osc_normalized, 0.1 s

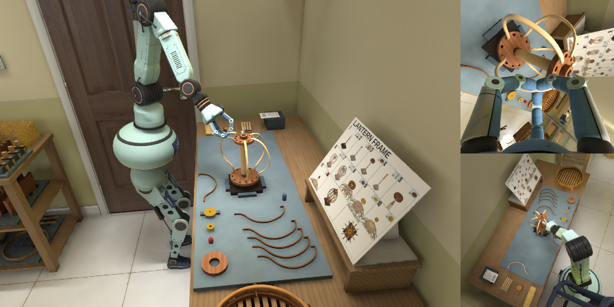R 359 -322 253, 56 -41 -72, 26 -74 62, 4, tips 0 -9 131, 6 2 131, -13 7 132. Base. Camera 314 -1455 851, 4 85 -52, 100 -7 -5

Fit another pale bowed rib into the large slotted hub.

[0.000, 0.000, -0.008, 0.000, 0.000, 0.000, 1.00, 0.000, 0.000, 0.000, 0.000, 0.000, 0.000, 0.000, 0.000, 0.000, 0.000, 0.000, 0.000]
